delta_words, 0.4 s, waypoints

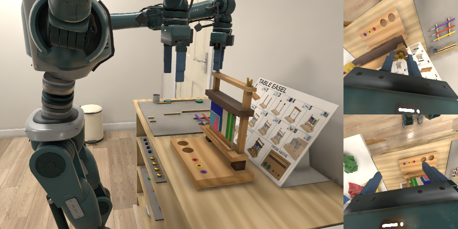R 9 130 713, 0 100 0, -26 0 96, 110. L 175 152 992, -1 100 -1, 41 2 91, 35. Base. Camera 483, 1 33 94, 100 -4 0

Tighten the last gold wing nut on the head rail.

L right 0 ccw 27 open 15 B500500500
